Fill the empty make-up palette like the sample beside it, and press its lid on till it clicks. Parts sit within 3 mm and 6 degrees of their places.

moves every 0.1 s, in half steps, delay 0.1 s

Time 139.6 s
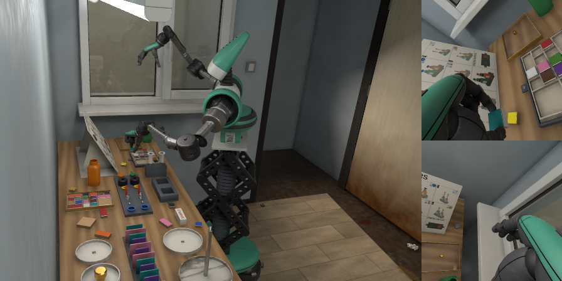C522 R414609800500600500400500508096t515488623i521606624m504606625r487607622l472604602e481617846 L409709714477597505557517420013t516473624i516434625m507455563r490458556l478459551e489666629

Lt502490498i501510498r500499500l500499500 B500490532
B500494518
hold
hold
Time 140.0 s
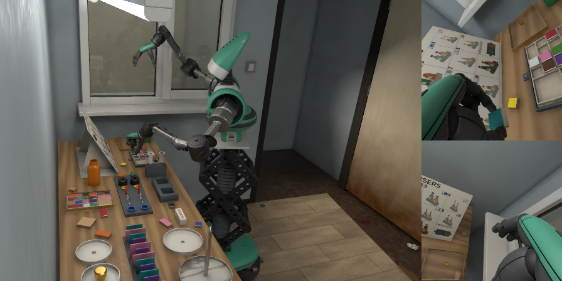C522 R411609795500600500400500501096t515488623i521606624m504606625r487607622l472604602e475617845 L411709708477597503562517424013t517473624i516434625m507455563r490457556l478458551e496666629

hold
L500504514 B500500501
L498512533
L499522559501502502500t499490497
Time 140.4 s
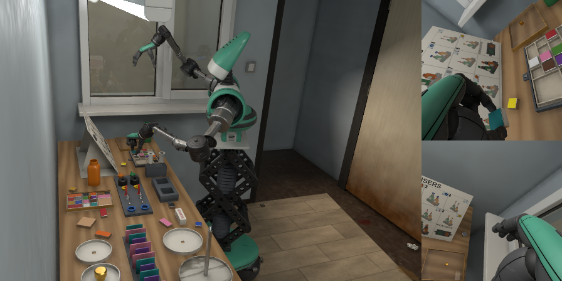C522 R411609794500600500400500501096t515488623i521606624m504606625r487607622l472604602e475617845 L411710711477597503562517424013t518473624i516434625m507455563r490457556l478458551e495667630

L496530577502504503500
L498538598503508505500
L495542607503508505500
L496542602503508505500
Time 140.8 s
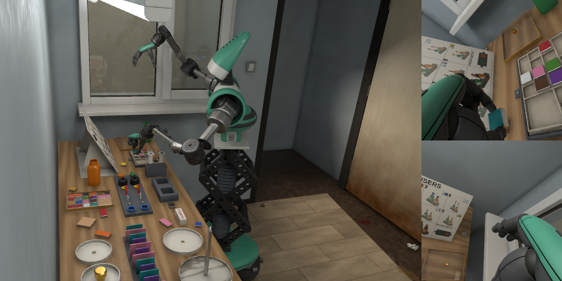C522 R411609794500600500400500501096t515488623i521606624m504606625r487607622l472604602e475617845 L410717729475597506559520422013t517473624i516433625m507455563r490457556l478458551e489677641

L496538587503506505500
L497534564
L500526546502504503500
L501520526
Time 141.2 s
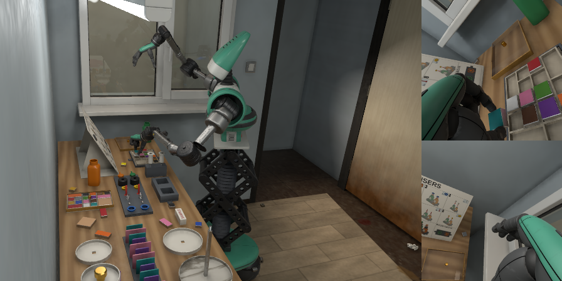C522 R411609794500600500400500501096t515488623i521606624m504606625r487607622l472604602e475617845 L409724743473596508556522420013t517473624i516433625m507455563r490457556l478458551e485683652

L501514512
L501508504
hold
hold
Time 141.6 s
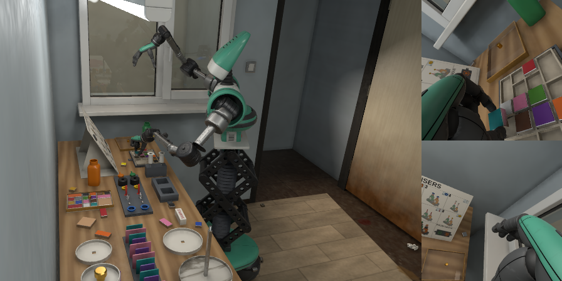C522 R411609794500600500400500501096t515488623i521606624m504606625r487607622l472604602e475617845 L409727745473596509555523420013t517473624i516433625m507455563r490457556l478458551e485684653

hold
L501502494499502506500
L501508490497506509500
L502514492
L501516497
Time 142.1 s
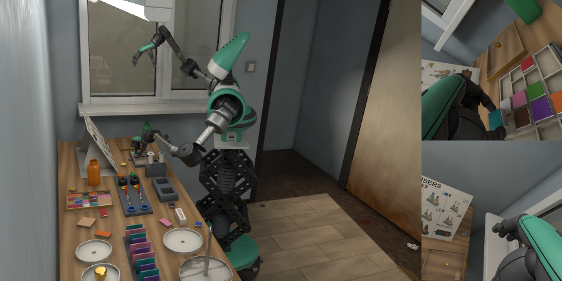C522 R411609794500600500400500501096t515488623i521606624m504606625r487607622l472604602e475617845 L409728744469595508552524418013t517473624i516433625m507455563r490457556l478458551e486684652

L500516500t499491498i501511497
L500512500
hold
L502504499
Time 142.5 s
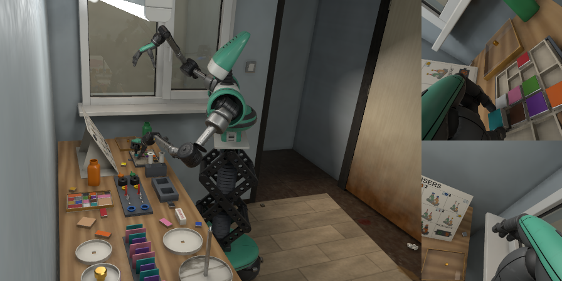C522 R411609794500600500400500501096t515488623i521606624m504606625r487607622l472604602e475617845 L409730744469595508552524418013t516473624i515434625m507455563r490457556l478458551e487685652

L506502498
L508502497
hold
L502500499
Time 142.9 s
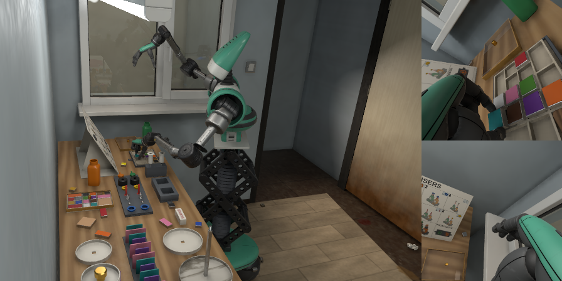C522 R411609794500600500400500501096t515488623i521606624m504606625r487607622l472604602e475617845 L410731743469595508552524418013t516473624i515434625m507455563r490457556l478458551e487685652

L500500500
hold
L498500501
hold
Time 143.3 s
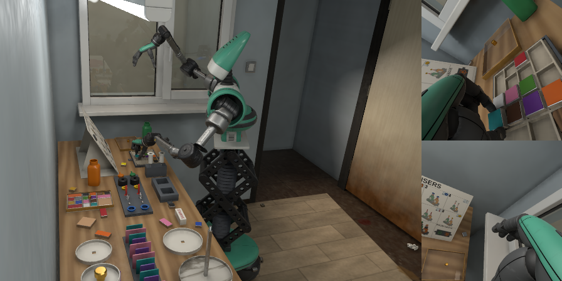C522 R411609794500600500400500501096t515488623i521606624m504606625r487607622l472604602e475617845 L410731743469595508552524418013t516473624i515434625m507455563r490457556l478458551e487685652

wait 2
L500500500t500495499i501506499
L500502500t500499500i500501500
Lt500501500i500499500
Lt500502500i500498500
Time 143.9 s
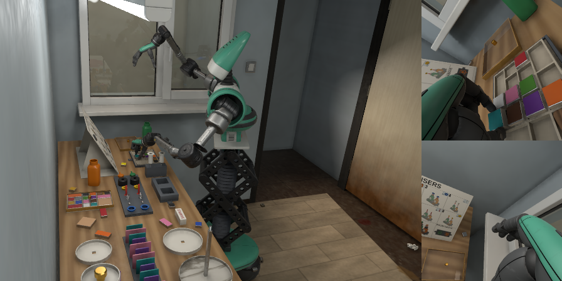C522 R411609794500600500400500501096t515488623i521606624m504606625r487607622l472604602e475617845 L410731743469595508552524418015t516474624i515433626m507455563r490457556l478458551e487685652

L502498499t500502500i500498500
L501492497t500503500i500497500
L500482493t500508500i500492500m500501504r500501502l501502502
L499468484t499509500i500491500m500501506r500502506l500501503
